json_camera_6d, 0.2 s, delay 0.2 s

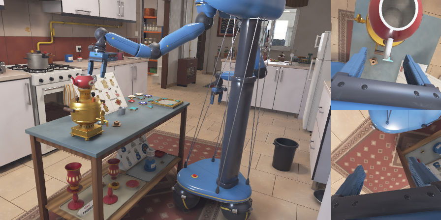R 423 -69 2063, -8 94 34, -76 16 -63, 94. L -390 -200 1382, -16 98 7, -90 -18 40, 78. Base. Camera 1330, 5 -95 -30
{"right": {"position": [0.423, -0.069, 2.063], "rotation": [0.644, 0.307, -0.701, -0.761, 0.161, -0.629], "gripper": 0.094}, "left": {"position": [-0.390, -0.200, 1.382], "rotation": [-0.406, -0.001, -0.914, -0.900, -0.175, 0.400], "gripper": 0.078}, "base": [0.000, 0.000, 0.000]}

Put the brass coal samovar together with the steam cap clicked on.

{"right": {"position": [0.423, -0.069, 2.062], "rotation": [0.644, 0.308, -0.700, -0.761, 0.163, -0.628], "gripper": 0.094}, "left": {"position": [-0.380, -0.198, 1.410], "rotation": [-0.209, 0.175, -0.962, -0.975, -0.109, 0.192], "gripper": 0.078}, "base": [0.000, 0.000, 0.000]}
